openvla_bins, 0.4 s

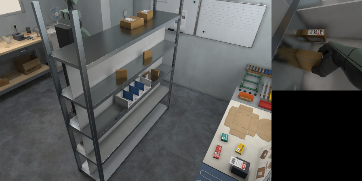R 23 -238 2666, 28 94 -20, 93 -21 31, 26, tips 20 34 148, 31 79 150, 8 79 150, -13 49 75. Base. Camera 1440, 1 -81 -58

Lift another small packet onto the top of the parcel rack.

109 98 123 128 128 128 24 128 128 128 128 128 128 128 128 128 128 129 125 128 128 128
